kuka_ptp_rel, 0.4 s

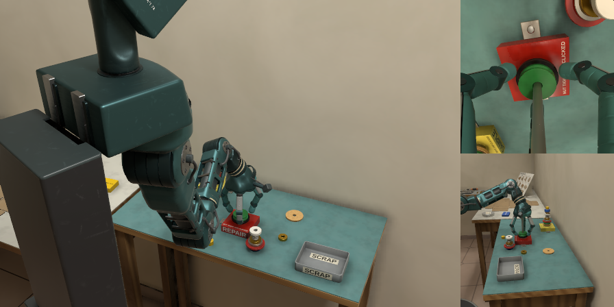R joints -35 24 88 -31 -86 -133, 496 221 56, -1 -1 -100, -95 30 1, 57, tips 0 -36 152, 32 19 152, -32 19 152. Torso joints 682. Base. Camera -330 -638 949, 59 64 -50, 73 -68 -2

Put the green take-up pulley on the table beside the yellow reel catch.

GRIP(44.2)
SET_thumb({thumb_x 0.0, thumb_y 6.1, thumb_z 0.0})
SET_index({index_x -4.3, index_y -2.1, index_z 0.5})
SET_middle({middle_x 3.4, middle_y -2.0, middle_z 0.0})
